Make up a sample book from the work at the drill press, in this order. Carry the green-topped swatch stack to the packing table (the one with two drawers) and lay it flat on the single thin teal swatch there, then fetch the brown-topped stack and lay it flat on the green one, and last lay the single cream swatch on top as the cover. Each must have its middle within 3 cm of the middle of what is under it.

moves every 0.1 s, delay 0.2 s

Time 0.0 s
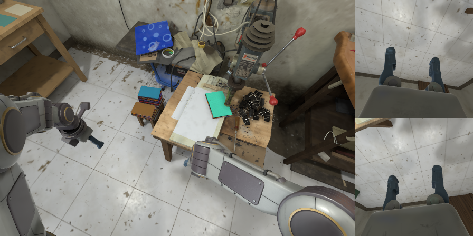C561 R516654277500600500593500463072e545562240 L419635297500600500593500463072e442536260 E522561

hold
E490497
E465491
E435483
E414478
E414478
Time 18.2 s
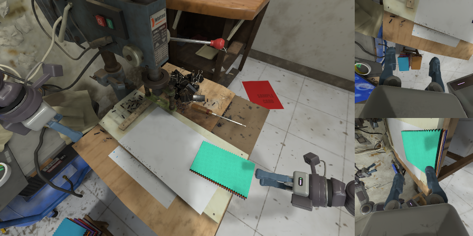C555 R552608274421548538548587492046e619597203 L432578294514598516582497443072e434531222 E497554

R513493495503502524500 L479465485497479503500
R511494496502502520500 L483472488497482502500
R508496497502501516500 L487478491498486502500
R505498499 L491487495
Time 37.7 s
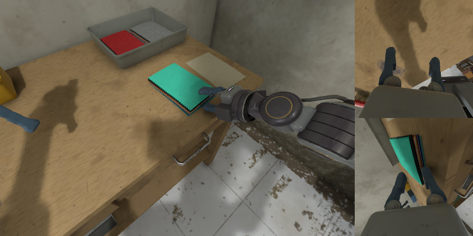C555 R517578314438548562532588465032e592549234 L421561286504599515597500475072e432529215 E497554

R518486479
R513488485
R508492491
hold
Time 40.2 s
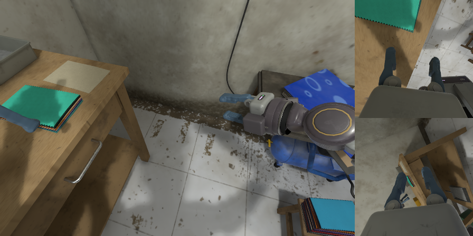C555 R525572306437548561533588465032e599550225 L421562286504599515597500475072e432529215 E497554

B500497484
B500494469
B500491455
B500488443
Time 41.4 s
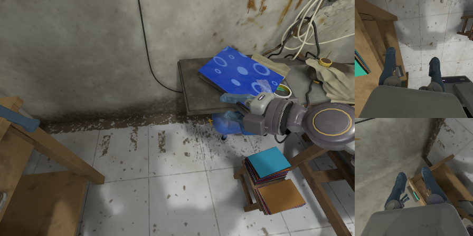C555 R525572306437548562532588465032e599550225 L421561286504599515597500475072e432529215 E497554

B500491455
B500494468
B500497482
hold
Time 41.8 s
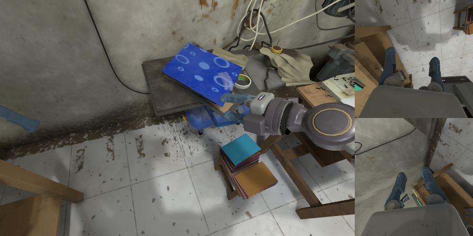C555 R525572306437548561533588465032e599550225 L421561286504599515597500475072e433529215 E497554

hold
hold
hold
hold
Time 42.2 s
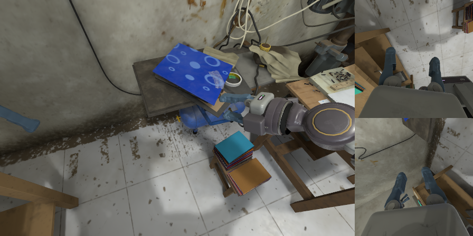C555 R525572306437548561532588465032e599549225 L421561286504599515597500475072e433529215 E497554

R507510501499504500532
R515521501498508500500
R526536502496514499500
R535548502495518499500
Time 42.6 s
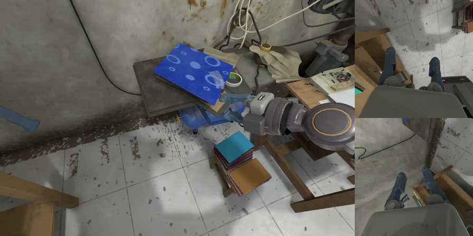C555 R525573306438548562532588464032e599550225 L421561286504599515597500475072e432529215 E497554

R542558503493522498500
R547565503493524498500
R550569503492526498500
R551571503492527498500
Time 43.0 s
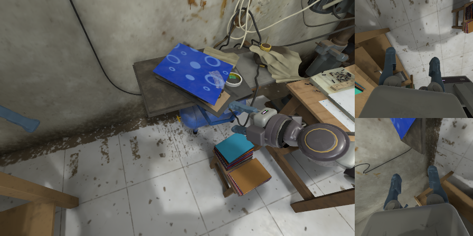C555 R537589307453553571524585453064e604555224 L421561286504599515597500475072e432529215 E497554

R552571503492527498500
R552572503492527498500
R552572502492527498500
R552572502492528498500
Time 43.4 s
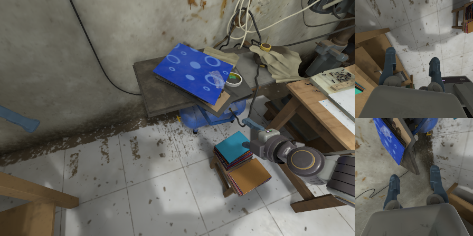C555 R554612308475560576510580441064e607562226 L421561286504599515597500475072e432529215 E497554

R552571501492528498500
R552571501492528498500e493520526
R552571501492527498500
R551570501492526498500
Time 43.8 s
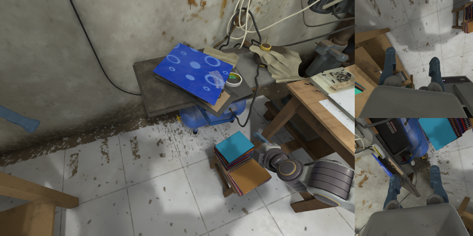C555 R570635309500567574491574433064e606567233 L421561286504599515597500475072e432529215 E497554

R547565501493524498500
R542558501494522498500
R534548501495519499500
R526537500496515499500
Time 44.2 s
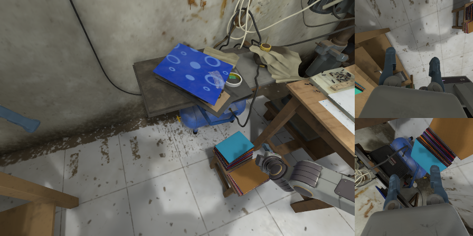C555 R587658309521573565473568432064e602575242 L421562286504599515597500475072e432529215 E497554

R516523500
hold
hold
hold
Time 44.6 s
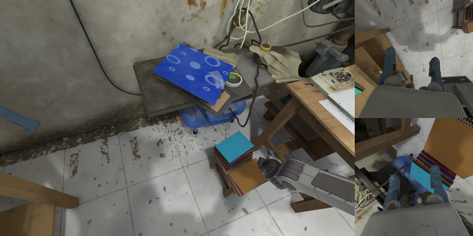C555 R595669309532575558464566434064e599581246 L421562286504599515597500475072e433529215 E497554

hold
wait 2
R506505504
R512511507
R521518511500501500500
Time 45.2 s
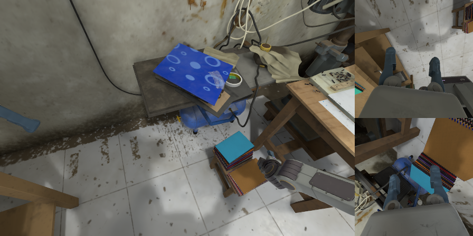C555 R595670309532575558463566434064e599581247 L421562286504599515597500475072e432529215 E497554

R526522513
R529525514
R530526515
R531527515
